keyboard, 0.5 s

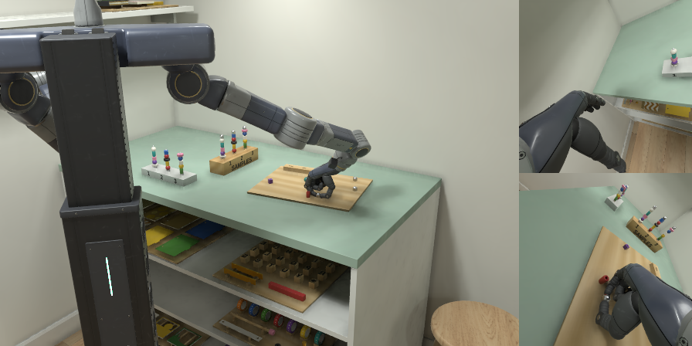R 179 679 1525, -3 100 2, -82 -4 58, 3, tips 18 33 106, 18 59 108, 6 43 71, -10 40 63, -21 39 57. L -641 465 1595, 0 100 0, 17 0 -99, 96, tips 15 12 123, 21 -106 124, 4 -106 125, -13 -107 122, -28 -104 102. Base. Camera 683, -1 36 93, 100 2 0

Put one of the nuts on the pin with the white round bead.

R> r11 x3 middle 0 0 -5 ring 0 0 -3 little 0 0 -2
